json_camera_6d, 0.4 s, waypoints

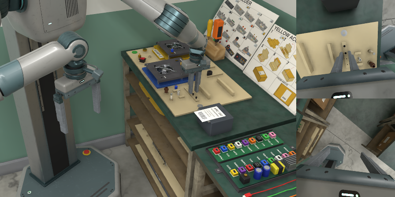R -215 65 1185, -1 82 57, -64 43 -63, 128. L 220 -41 1790, -1 82 57, -93 21 -31, 21. Base. Camera 1027, 1 -82 -57
{"right": {"position": [-0.215, 0.065, 1.185], "rotation": [0.766, 0.373, -0.523, -0.642, 0.430, -0.634], "gripper": 0.128}, "left": {"position": [0.220, -0.041, 1.790], "rotation": [0.374, 0.530, -0.761, -0.927, 0.206, -0.313], "gripper": 0.021}, "base": [0.000, 0.000, 0.000]}

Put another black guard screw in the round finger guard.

{"right": {"position": [-0.215, 0.065, 1.185], "rotation": [0.766, 0.372, -0.524, -0.643, 0.430, -0.634], "gripper": 0.128}, "left": {"position": [0.221, -0.031, 1.797], "rotation": [0.374, 0.530, -0.761, -0.927, 0.206, -0.313], "gripper": 0.021}, "base": [0.000, 0.000, 0.000]}
